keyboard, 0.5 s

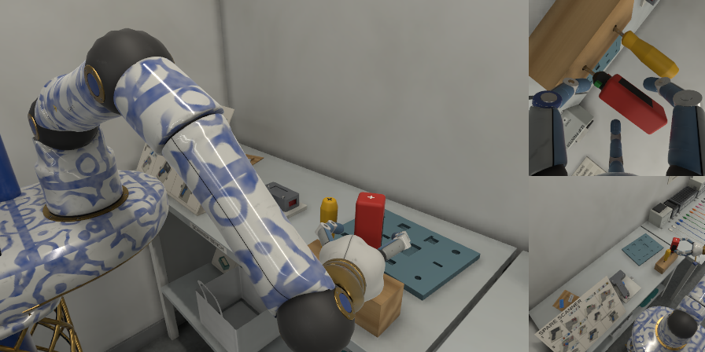R 143 354 480, 42 31 85, 8 -95 31, 85, tips 0 -50 146, 45 24 146, -45 23 146. Base. Camera 1303, -2 42 91, 100 5 0

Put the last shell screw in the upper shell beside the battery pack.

> a37 r56 s35 k6 q6 j5 z4 thumb 0 4 1 index -3 -2 0 middle 2 -2 0
